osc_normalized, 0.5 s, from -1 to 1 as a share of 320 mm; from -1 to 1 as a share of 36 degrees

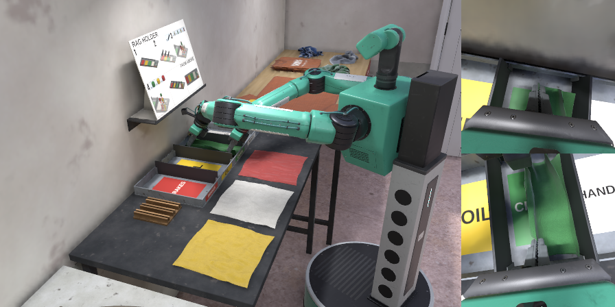R 608 292 44, 41 20 -89, 43 -90 0, 3. L 789 380 45, 45 21 -87, 44 -90 0, 3. Base. Camera -642 1429 922, 65 -59 -47, -69 -73 -3

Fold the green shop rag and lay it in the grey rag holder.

[-0.033, 0.071, -0.018, 0.000, 0.000, 0.000, 0.92, -0.035, 0.071, -0.020, -0.013, 0.046, 0.000, 0.92, 0.000, 0.000, 0.000]
